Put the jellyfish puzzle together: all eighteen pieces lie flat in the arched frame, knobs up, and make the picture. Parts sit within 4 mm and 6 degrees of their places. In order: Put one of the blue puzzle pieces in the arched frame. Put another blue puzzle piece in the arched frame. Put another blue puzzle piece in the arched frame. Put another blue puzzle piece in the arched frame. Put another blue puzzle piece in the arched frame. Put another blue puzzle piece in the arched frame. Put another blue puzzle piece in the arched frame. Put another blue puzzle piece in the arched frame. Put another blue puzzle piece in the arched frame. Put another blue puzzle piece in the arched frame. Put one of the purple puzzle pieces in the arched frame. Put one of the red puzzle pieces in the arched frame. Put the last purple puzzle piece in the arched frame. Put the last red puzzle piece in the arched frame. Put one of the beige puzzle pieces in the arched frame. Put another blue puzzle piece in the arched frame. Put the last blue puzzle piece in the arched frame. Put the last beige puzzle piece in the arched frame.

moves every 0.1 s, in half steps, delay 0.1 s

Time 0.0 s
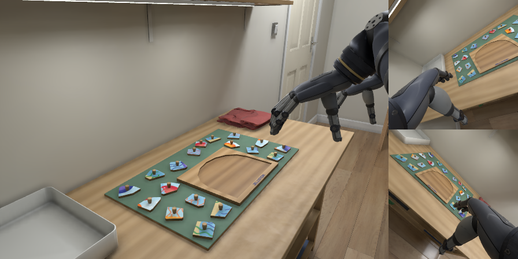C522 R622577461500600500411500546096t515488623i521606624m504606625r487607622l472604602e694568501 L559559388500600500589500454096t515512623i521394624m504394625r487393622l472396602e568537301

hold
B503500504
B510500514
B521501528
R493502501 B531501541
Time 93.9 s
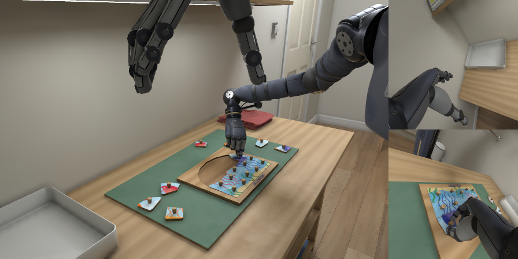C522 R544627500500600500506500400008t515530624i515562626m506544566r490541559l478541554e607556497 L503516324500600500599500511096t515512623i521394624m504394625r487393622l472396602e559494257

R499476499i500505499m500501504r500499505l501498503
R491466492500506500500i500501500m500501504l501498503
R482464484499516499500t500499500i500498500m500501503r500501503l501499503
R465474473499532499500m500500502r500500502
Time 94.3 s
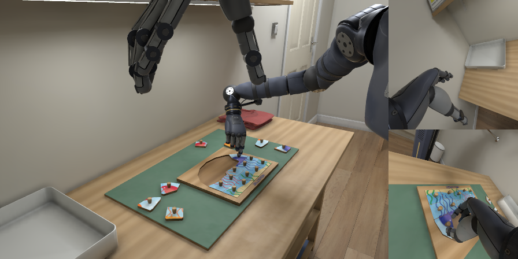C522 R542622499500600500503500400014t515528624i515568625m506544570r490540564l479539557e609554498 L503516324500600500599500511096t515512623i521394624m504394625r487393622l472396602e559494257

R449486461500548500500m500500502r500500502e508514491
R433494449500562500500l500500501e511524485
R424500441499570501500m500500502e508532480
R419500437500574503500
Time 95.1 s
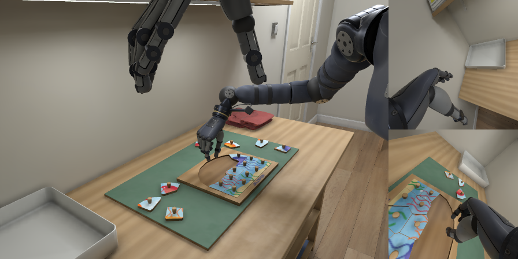C522 R513619476501600501420501440013t515527624i515566625m507544574r490540566l479539559e607566490 L503516324500600500599500511096t515512623i521394624m504394625r487393622l472396602e559494257

R418498436500576503500e455568440
R417498437500576503500e440576418
R417500437501574501500e429576400
R424498441501568501500
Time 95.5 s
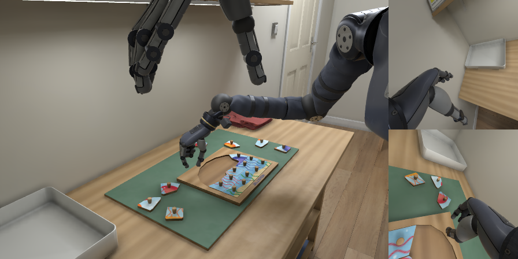C522 R495619463501600499400501493012t515527624i515566625m507543574r490540566l479539559e595581474 L503516324500600500599500511096t515512623i521394624m504394625r487393622l472396602e559494257

R435500449501558501500
R452510461501544501500
R465520473503532500500
R479520484503520500500
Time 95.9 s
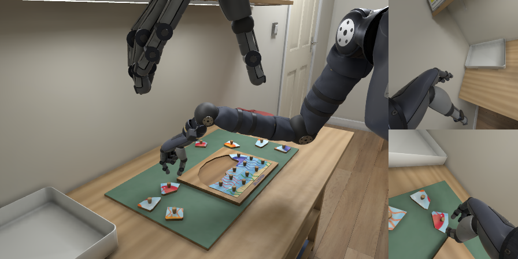C522 R482621453500600499405500532012t515527624i515566625m507543574r490540566l479539559e583588457 L503516324500600500599500511096t515512623i521394624m504394625r487393622l472396602e559494257

R490516491501510501500
R497512497
hold
hold
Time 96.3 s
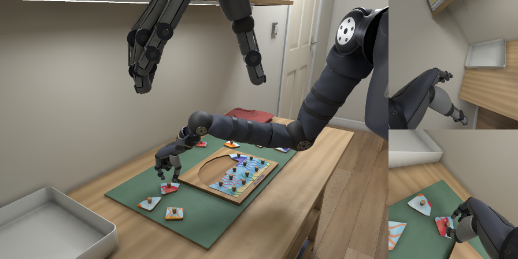C522 R480624451500600500408500539012t515527624i515566625m507543574r490540566l479539559e581589454 L503516324500600500599500511096t515512623i521394624m504394625r487393622l472396602e559494257

R500502500
hold
hold
R501512499
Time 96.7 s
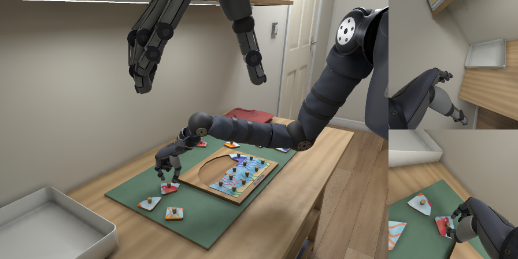C522 R480624451500600500408500539012t515527624i515566625m507543574r490540566l479539559e581589454 L503516324500600500599500511096t515512623i521394624m504394625r487393622l472396602e559494257

R503522500t500501500i500499500
R501522501t501505499i501495499m500500499r500500499l500501499
R500514500t500503500i500497500m499500500r500500501l500501500
R500508500t500504500i500496500r500500501l500500501
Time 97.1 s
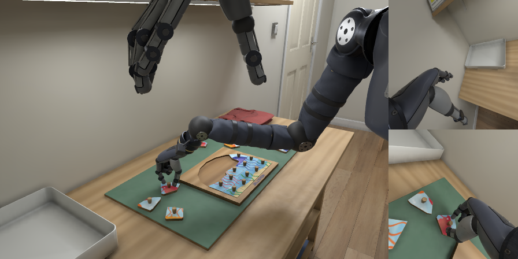C522 R480628451500600500408500539009t515530624i515564625m507543574r490540566l478539559e582590453 L503516324500600500599500511096t515512623i521394624m504394625r487393622l472396602e559494257

R500504500i500497501r500500501
Rt500503500i501495500
Rt500504500i501494500
Rt500504500i501494500
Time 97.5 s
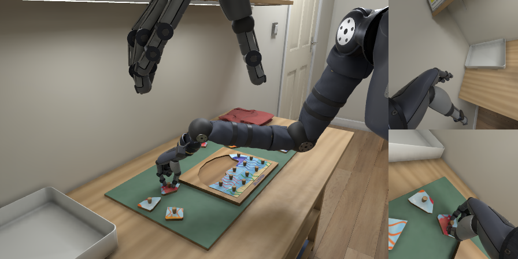C522 R480629451500600500408500539004t515533624i516560626m506543574r490540567l478539560e582590453 L503516324500600500599500511096t515512623i521394624m504394625r487393622l472396602e559494257

Rt500501500i500498500r500500499
R500498500t500504498i500494497m501500498r500500498l501501498
R500488500t500505498m501500497r500500497
R500476500t501508498i501493498r500500497l501500497
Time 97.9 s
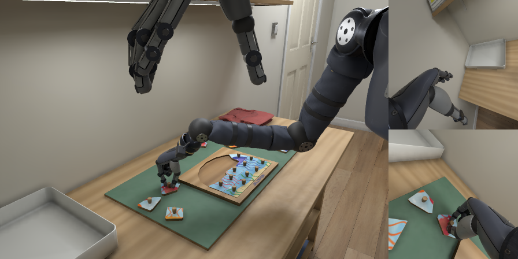C522 R480629451500600500408500539002t515533624i516557625m506543573r490540565l479539559e582590453 L503516324500600500599500511096t515512623i521394624m504394625r487393622l472396602e559494257

R504466501500492500500m500500497r500500497l500500497
R510462504499482499500m500500497r500500497
R519466506500468500500m500500497r500500497l500500498
R527472509500452500500
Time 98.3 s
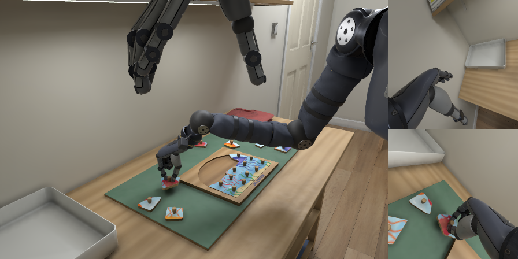C522 R481621452500600500404500530002t515534624i516558626m507543569r490540562l479540556e584588459 L503516324500600500599500511096t515512623i521394624m504394625r487393622l472396602e559494257

R536480511499438499500m500500498r500501498l500501498
R540486512499430499500
R542492511500424500500
R542496511500424500500
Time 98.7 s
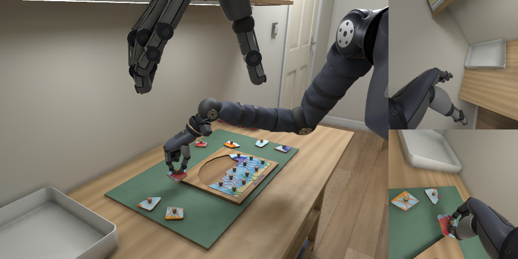C522 R489617454500600501402500482002t515534624i516558626m507544567r490541559l478540554e591578477 L503516324500600500599500511096t515512623i521394624m504394625r487393622l472396602e559494257

R543500512497424500500
R543500512497424500500e503456547
R542500514499424499500e494468530
R540500512499424499500
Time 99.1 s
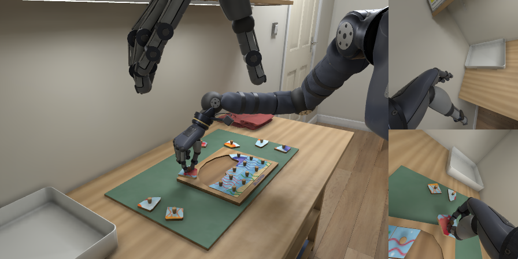C522 R499617456500600501427500432002t515534624i516558626m507544567r490541559l478541554e592569488 L503516324500600500599500511096t515512623i521394624m504394625r487393622l472396602e559495257

R542500511499424499500
R543502512499426499500
R537508513499432499500
R532516510499440499500
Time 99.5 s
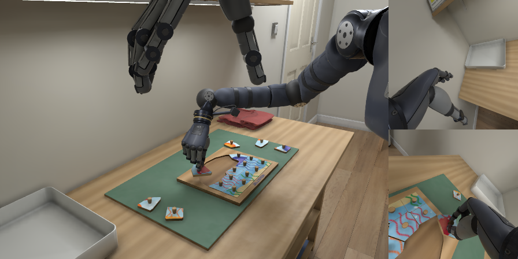C522 R508617459500600500475500403002t515534624i516558626m507544567r490541559l478541554e587564491 L503516324500600500599500511096t515512623i521394624m504394625r487393622l472396602e559495257

R524522506500454500500
R517524505501468499500
R511522502501480499500
R507516501500490500500
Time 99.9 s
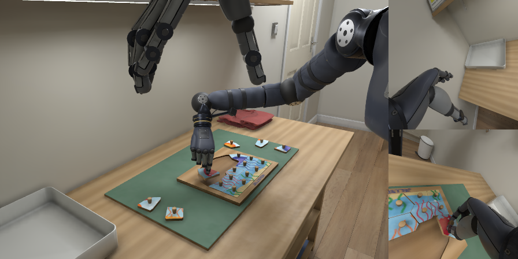C522 R512622460500600500506500400002t515534624i516558626m507544567r490541559l478541554e584564490 L503516324500600500599500511096t515512623i521394624m504394625r487393622l472396602e559495257

R503510500
R500506500
hold
hold
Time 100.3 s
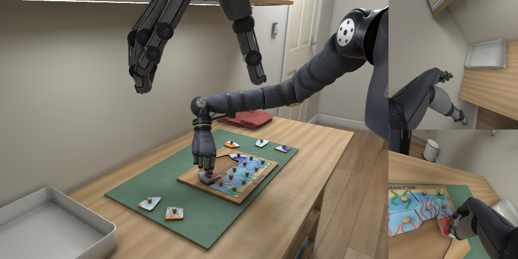C522 R513624460500600500509500400002t515534624i516558626m507544567r490541559l478541554e584565489 L503516324500600500599500511096t515512623i521394624m504394625r487393622l472396602e559495257

hold
R501502499500498500500
R501504499
R501506499500498500500
R501508499
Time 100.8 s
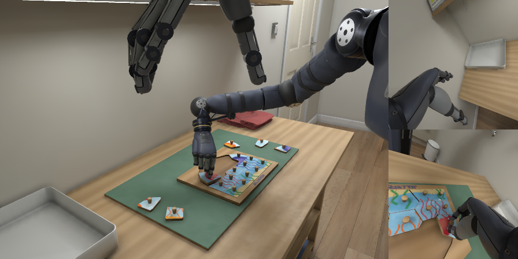C522 R513625460500600500510500400002t515534624i516558626m507544567r490541559l478541554e584565489 L503516324500600500599500511096t515512623i521394624m504394625r487393622l472396602e559495257

R503506497
R504504496
R501506496
R500508497t500505499i501494498
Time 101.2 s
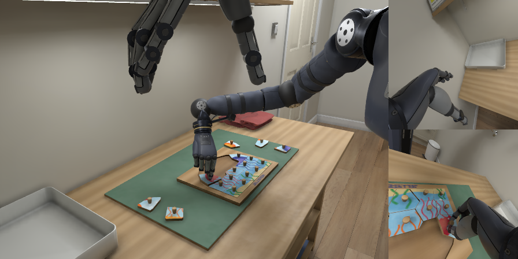C522 R513626460500600500510500401002t515534624i516558626m507544567r490541559l478541554e584566488 L503516324500600500599500511096t515512623i521394624m504394625r487393622l472396602e559495257

R499508499t500502500i500498500
Rt500499500i500501500
Rt500498500i500502500
Rt500497500i500504500
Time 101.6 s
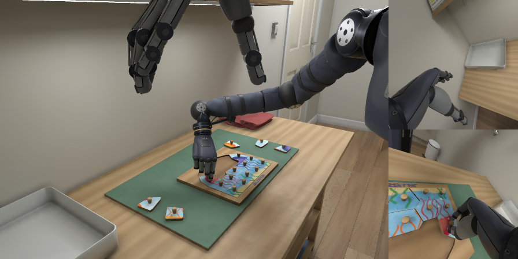C522 R513627459500600500510500401003t515533625i516558626m507543567r490541559l478541554e584566488 L503516324500600500599500511096t515512623i521394624m504394625r487393622l472396602e559495257

Rt500496500i499505500
Rt500498500
Ri499504500
Rt500499500i499505500m500500501r500500501l500500501
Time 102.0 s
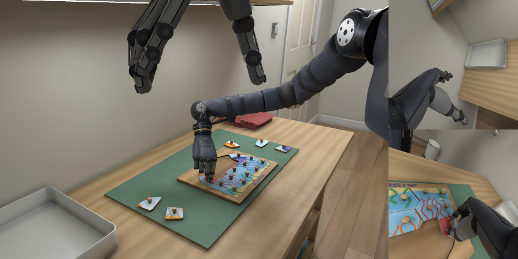C522 R513627459500600500510500401009t515529625i515562626m507543567r490541559l478541554e584566488 L503516324500600500599500511096t515512623i521394624m504394625r487393622l472396602e559495257

R500488500t500498500i499506499m500500502r500500502l500499502
R501476501500502500500i500503500r500499504l500499504
R510466509500508500500m500500502r500499505l501499504
R525464520500518500500i500499500m500500502l501499504
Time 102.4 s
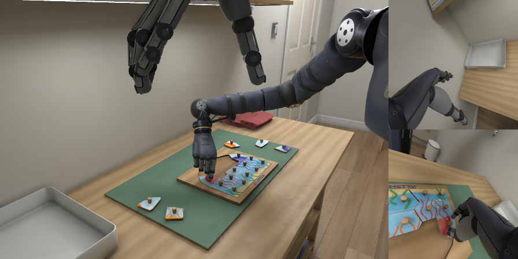C522 R514624459500600500509500400013t515528625i515568626m507543569r490540562l478539556e586564490 L503516324500600500599500511096t515512623i521394624m504394625r487393622l472396602e559495257

R547474535500536500500l500500502
R566486549500552500500m499500502r500500501l500500501e610474528
R576494556499562499500m499500502e630500500
R581500560499566499500m500500502e635512477
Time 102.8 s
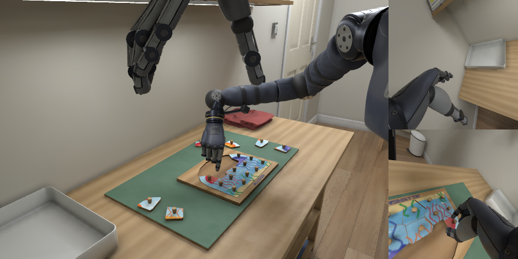C522 R525619468500600500478500402013t515528625i515567625m506543571r490540565l478539559e608560495 L503516324500600500599500511096t515512623i521394624m504394625r487393622l472396602e559495257

R587502568500570500500m500500502e640506463
R595500577501578499500m500500502e644500447
R604502582501584499500e639498432 L500500500
R606502583501584499500m500501501
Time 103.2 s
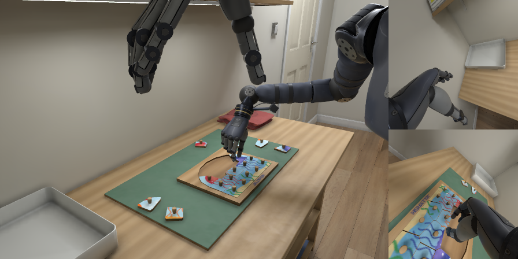C522 R544619484500600499429499429012t515528625i515567625m506543573r490540566l479539559e638561484 L503516324500600500599500511096t515512623i521394624m504394625r487393622l472396602e559494257

R604500582501584499500e601512402
R601502579501584499500e577524392
R602504578500584500500e553534389 L499502499
R602504578500584500500e534534398
